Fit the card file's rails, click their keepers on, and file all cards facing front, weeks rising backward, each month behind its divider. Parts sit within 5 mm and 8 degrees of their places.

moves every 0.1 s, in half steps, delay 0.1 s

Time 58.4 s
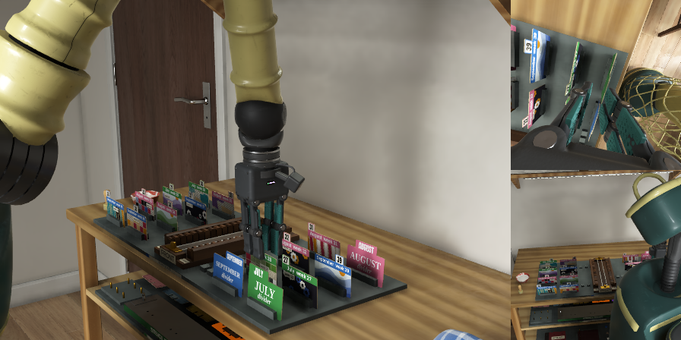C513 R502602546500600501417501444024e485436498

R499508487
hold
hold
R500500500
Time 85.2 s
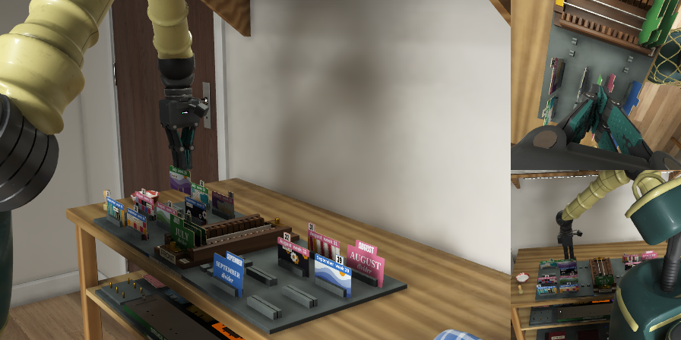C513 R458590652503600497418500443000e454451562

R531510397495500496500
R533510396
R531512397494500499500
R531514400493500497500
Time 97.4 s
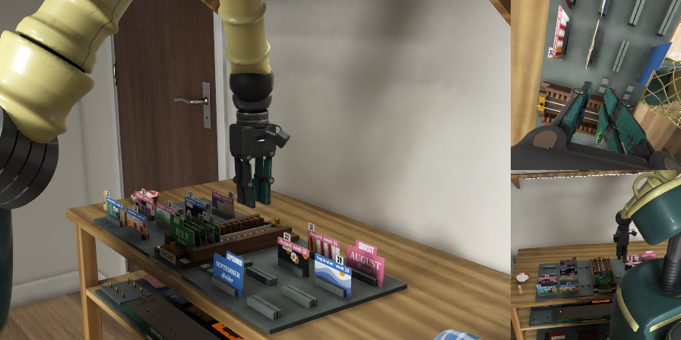C513 R501594597500600500418500443024e484442523

R597514459
R598516461
R598516461
R597516459e551534458
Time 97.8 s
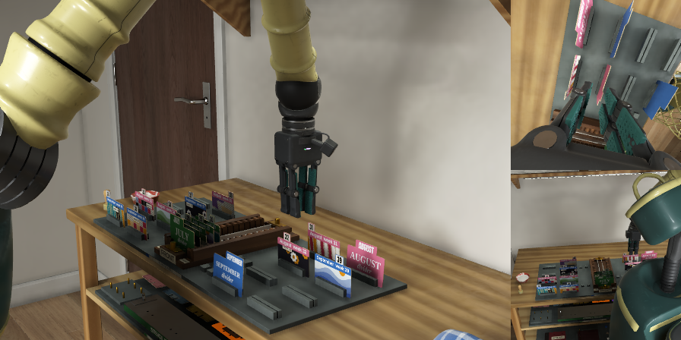C513 R525598586500600500418500443024e499450511

R596516460
R586518464
R570520472
R543518482
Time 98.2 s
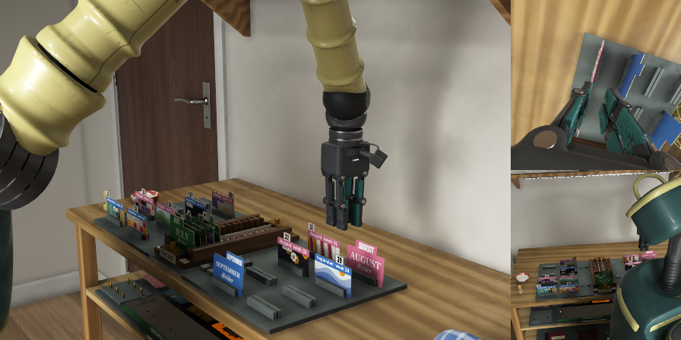C513 R546602578500600500418500443024e509458503

R517512494
R503504501
R498500501
hold
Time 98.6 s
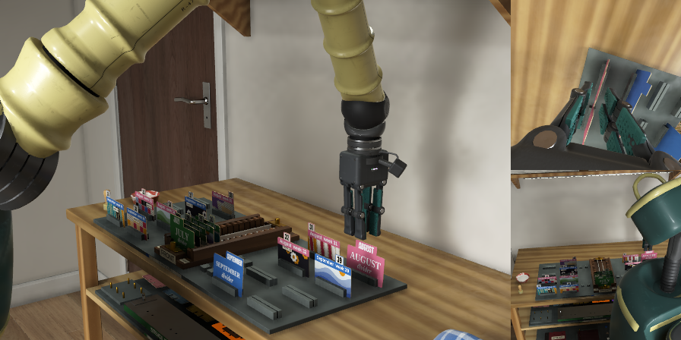C513 R550604576500600500418500443024e510459503

hold
R492506495
R485514491
R487522491
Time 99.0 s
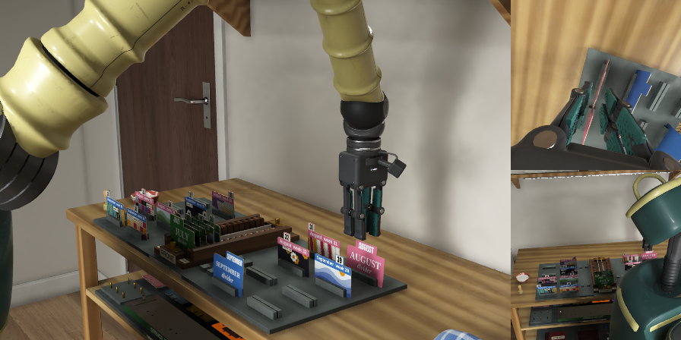C513 R549605576500600500418500443024e510459503

R495526496
R500522500
R500512500
R497504499
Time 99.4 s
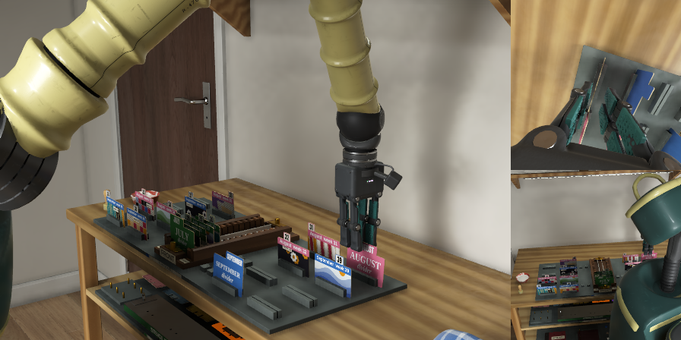C513 R548610575500600500418500443024e511461505

hold
hold
R501500502498500501476
hold
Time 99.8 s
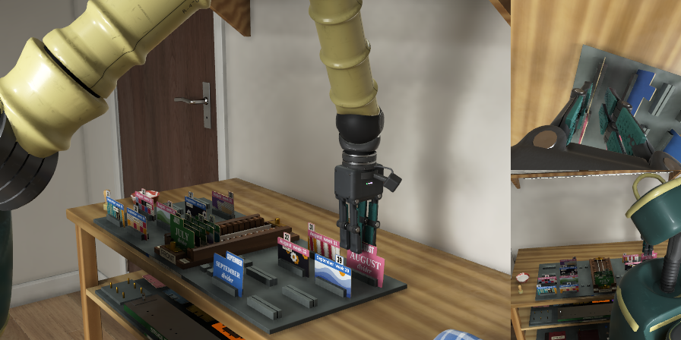C513 R548611575500600500418500443023e511461506

R500500500500500500500
hold
R497496499
R497480499
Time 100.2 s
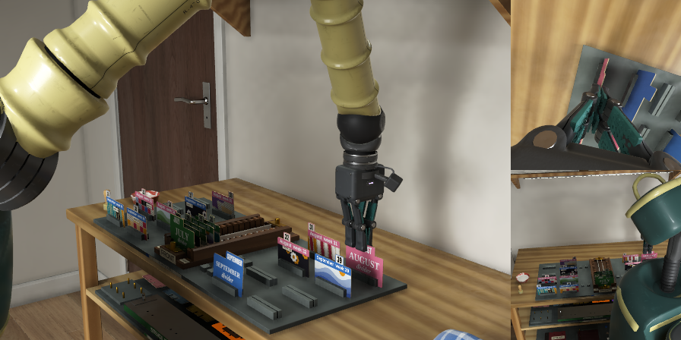C513 R548611575500600500418500443001e512461505

R498458501
R497434502
R489422505
R464426521
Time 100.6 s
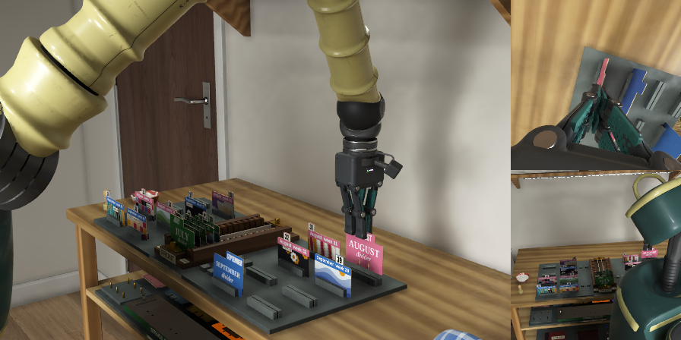C513 R548602575500600500418500443001e509457502

R437440538497500499500
R420462549496500498500
R411480554496500498500
R409494554496500498500e456480557
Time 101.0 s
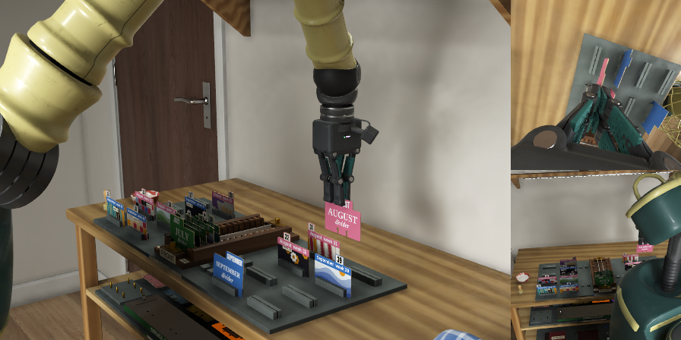C513 R536589582501600499418500443001e498447504

R410500555497500499500e457484559
R410502555497500499500e454486562
R410502555497500499500
R410504555497500499500
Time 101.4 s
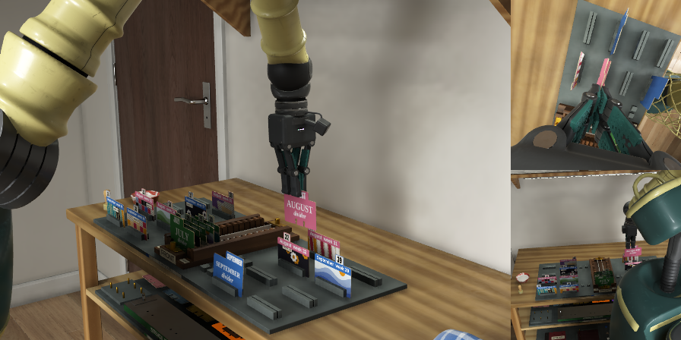C513 R515589594503600496418500443001e487443518

R409506554497500499500
R409506554497500499500
R409506554499500498500
R411510554499500498500
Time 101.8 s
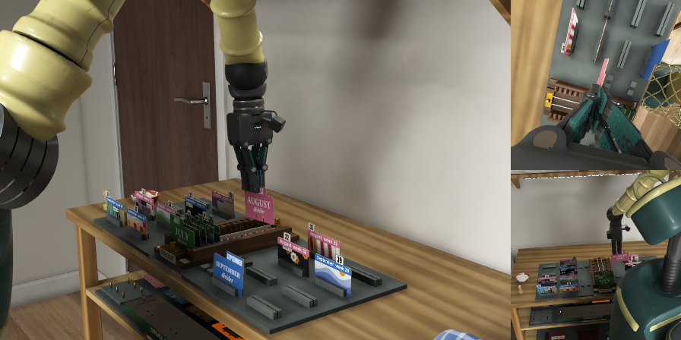C513 R495590606505600493418500443001e475441533

R415516552497500499500
R425528546497500499500
R440534536
R468528520
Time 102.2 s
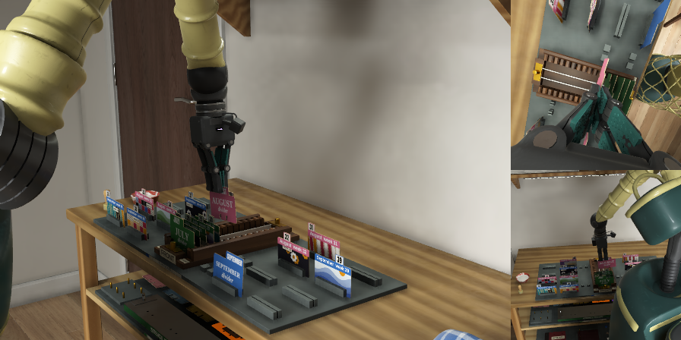C513 R475595619506599490418500443001e461444550

R492518505
R502508499
hold
hold
